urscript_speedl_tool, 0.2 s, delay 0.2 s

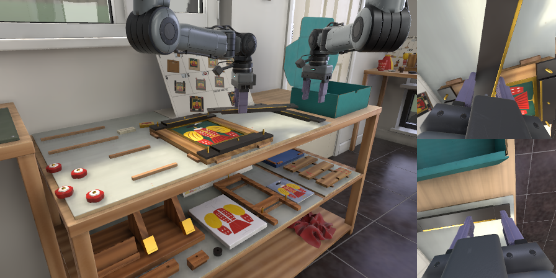R 397 234 1025, 0 100 0, 62 0 -79, 57. L 110 244 926, 0 100 1, 16 1 -99, 43. Base. Camera 326, 0 36 93, 100 1 0

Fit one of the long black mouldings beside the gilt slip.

speedl(in_tool([0.000, 0.000, 0.000, 0.00, 0.00, 0.00]), a=5) # right
rq_move(101) # right
speedl(in_tool([-0.098, 0.072, 0.000, 0.00, -0.01, -1.10]), a=5) # left
rq_move(172) # left
set_base([0.000, 0.000, 0.00])
